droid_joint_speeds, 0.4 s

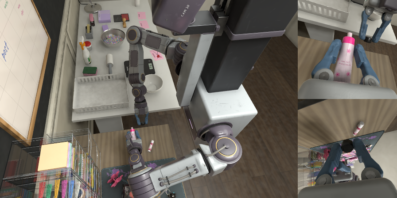R joints 91 48 35 124 8 6 -126, 240 -120 104, -1 59 -80, -100 0 1, 22. L joints 81 11 23 93 -47 -5 76, 301 -44 127, 0 -94 -35, -100 0 0, 23. Torso joints 630. Base. Camera 316 394 1049, -12 -57 -81, -99 16 3

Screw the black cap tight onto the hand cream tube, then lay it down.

[-0.11, 0.23, 0.12, -0.49, -0.41, -1.05, -0.09, 0.78, 0.00, 0.00, 0.00, 0.00, 0.00, 0.00, 0.00, 0.71, 0.000, 0.000, 0.000, 0.000]
